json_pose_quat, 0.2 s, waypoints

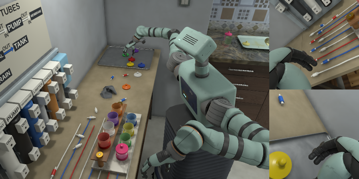R 273 -726 938, 1 1 -100, 100 2 1, 40, tips 13 13 104, 20 65 105, 5 66 105. L 438 399 1062, 0 0 -100, -100 4 0, 64, tips 13 -1 105, 20 -77 105, 5 -78 105. Base. Camera 616 799 1727, -20 -78 -59, -97 24 0
{"right": {"position": [0.273, -0.726, 0.938], "rotation": [0.000, 0.702, 0.713, 0.006], "gripper": 0.040, "thumb": [0.013, 0.013, 0.104], "index": [0.020, 0.065, 0.105], "middle": [0.005, 0.066, 0.105]}, "left": {"position": [0.438, 0.399, 1.062], "rotation": [0.000, 0.692, -0.722, 0.001], "gripper": 0.064, "thumb": [0.013, -0.001, 0.105], "index": [0.020, -0.077, 0.105], "middle": [0.005, -0.078, 0.105]}, "base": [0.000, 0.000, 0.000]}

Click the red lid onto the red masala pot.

{"right": {"position": [0.254, -0.761, 0.926], "rotation": [-0.002, 0.706, 0.708, -0.001], "thumb": [0.013, 0.012, 0.105]}, "left": {"position": [0.438, 0.398, 1.063]}, "base": [0.000, 0.000, 0.001]}
